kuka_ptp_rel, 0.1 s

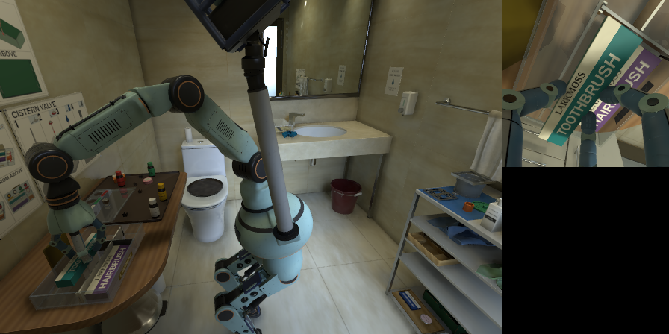R joints -37 25 80 -7 67 -139, 439 319 77, 0 0 -100, -100 4 0, 37, tips 0 -31 147, 18 15 145, -18 15 144. Torso joints 156. Base. Camera 72 838 516, -11 -90 -41, -99 13 -2

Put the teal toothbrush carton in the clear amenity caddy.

PTP_REL {A1 0.15, A2 0.25, A3 -0.17, A4 0.34, A5 0.12, A6 -0.30}
GRIP(22.0)
